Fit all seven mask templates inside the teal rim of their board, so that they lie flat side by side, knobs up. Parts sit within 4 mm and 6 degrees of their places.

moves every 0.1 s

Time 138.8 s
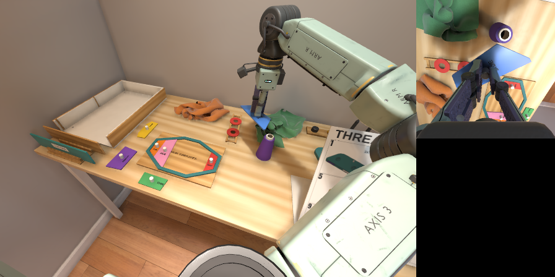C544 R542579370500600499486499401011e580542289

B482534530
B484531527
B485529525
B487525522
B489521519
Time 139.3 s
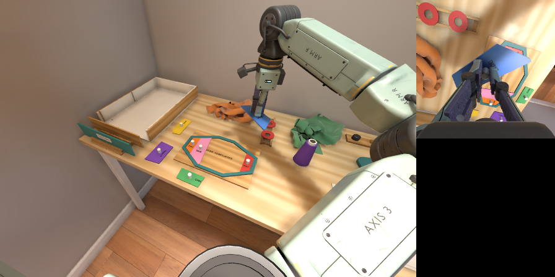C544 R542579370500600499486499401011e578542290

B492517515
B494512510
B496508506
hold
hold
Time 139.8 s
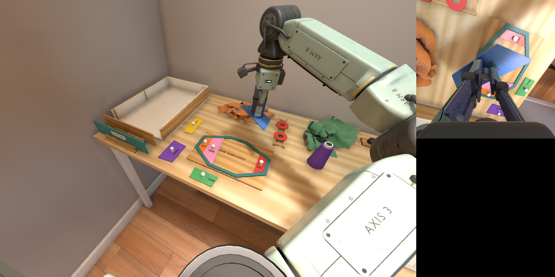C544 R542579370500600500486500401011e576542290

hold
R499500496500505500500
R497499492500511500500
R496499485500520500500
R496500478500528500500
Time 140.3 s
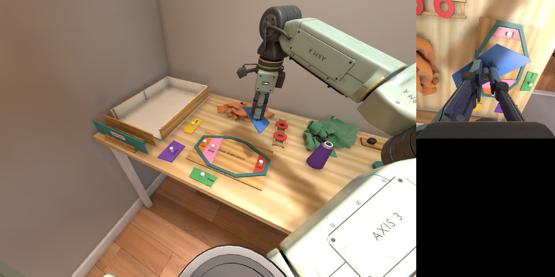C544 R541579366500600500469500405011e577540287

R494504471500537500500
R493510468500541500500e511499475
R494525472499537500500e513509480
R496539479499528501500e512512484
R497547486499519501500e511514489
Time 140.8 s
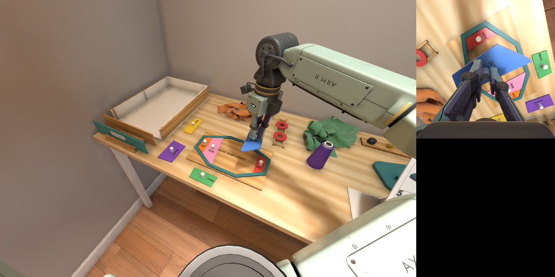C544 R537592351500600499416500446011e583540275

R498547492500511501500
R499541496500505500500
R499532498
R499521500
R500513500
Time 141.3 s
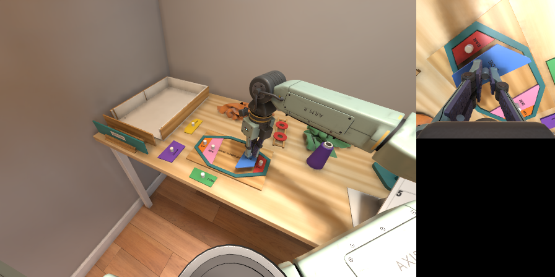C544 R537610349500600499412500452011e586548274

R500506500
hold
hold
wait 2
R500505499500502500500
R499510499500503500500
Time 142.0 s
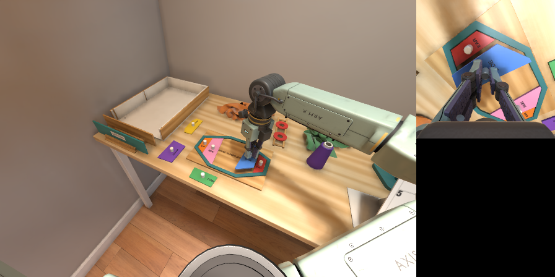C544 R537612349500600499412500452011e587548274

R499512500
R500511500
R500509500
R500507500
R501504498
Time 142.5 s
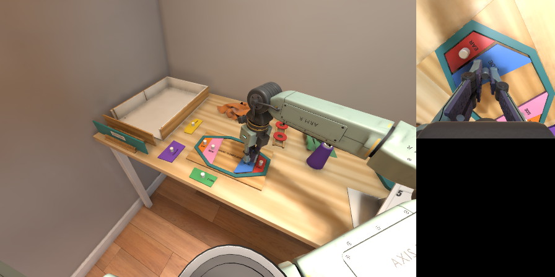C544 R537617349500600499411500454011e587551275

R503502497
R502501498
hold
hold
hold
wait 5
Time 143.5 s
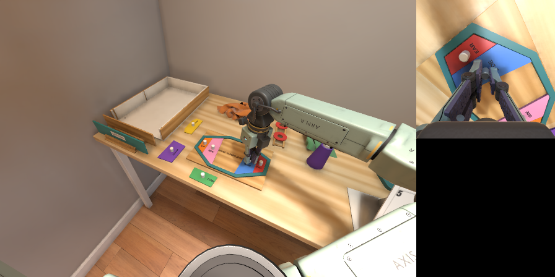C544 R537618348500600499411500454011e588551274

R500500499500501500516
hold
R500500500500500500500
R500500500
hold
